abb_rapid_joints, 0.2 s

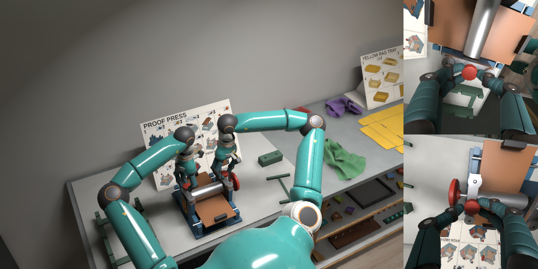R joints 152 77 -98 113 -58 90 151, 428 -179 179, 1 0 -100, -4 100 0, 25, tips 0 -21 145, 12 21 146, -12 21 146. L joints 136 41 -72 91 -67 99 -91, 447 -19 178, -1 0 -100, -99 -12 1, 18, tips 0 18 144, 12 -19 146, -12 -17 146. Torso joints 376. Base. Camera -372 443 1177, 65 -42 -63, -54 -84 0
T_ROB_R: MoveAbsJ [152.1,77.0,-98.0,113.1,-57.5,90.3,151.4], vmax, fine, tool0;
T_ROB_R: g_MoveTo 24.5;
T_ROB_R: Set_thumb [0.0,-20.6,144.6];
T_ROB_R: Set_index [11.5,21.2,146.0];
T_ROB_R: Set_middle [-11.5,20.9,146.3];
T_ROB_L: MoveAbsJ [136.3,41.4,-72.0,90.7,-66.9,99.5,-90.7], vmax, fine, tool0;
T_ROB_L: g_MoveTo 18.5;
T_ROB_L: Set_thumb [0.0,17.7,144.1];
T_ROB_L: Set_index [11.5,-18.8,145.8];
T_ROB_L: Set_middle [-11.5,-17.1,146.0];
Set_torso [375.7];
Set_base [0.0,0.0,0.0];

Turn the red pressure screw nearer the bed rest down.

T_ROB_R: MoveAbsJ [148.9,77.2,-93.7,112.9,-58.4,92.0,128.3], vmax, fine, tool0;
T_ROB_R: g_MoveTo 35.9;
T_ROB_R: Set_thumb [0.0,-28.6,144.6];
T_ROB_R: Set_index [11.5,28.2,146.0];
T_ROB_R: Set_middle [-11.5,27.9,146.3];
T_ROB_L: MoveAbsJ [136.4,41.2,-71.9,90.6,-66.7,99.5,-91.2], vmax, fine, tool0;
T_ROB_L: g_MoveTo 3.9;
T_ROB_L: Set_thumb [0.0,-7.4,132.1];
T_ROB_L: Set_index [11.5,4.1,135.8];
T_ROB_L: Set_middle [-11.5,3.2,137.3];
